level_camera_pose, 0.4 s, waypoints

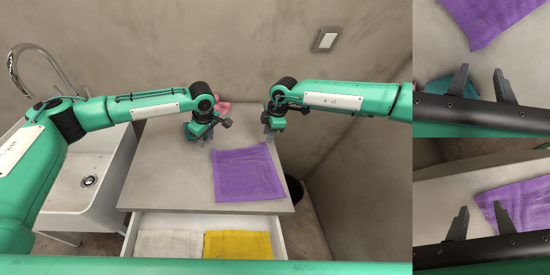R 249 531 476, 0 100 -4, -1 -4 -100, 40. L -1 518 440, 7 100 3, -68 7 -73, 40. Base. Camera 1466, 0 75 66, 100 0 0
R562633369500600496499496400040 L500630360507600503432507427040 B500500500

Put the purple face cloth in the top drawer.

R563632369500600496499496400040 L499629360506600503432507427040
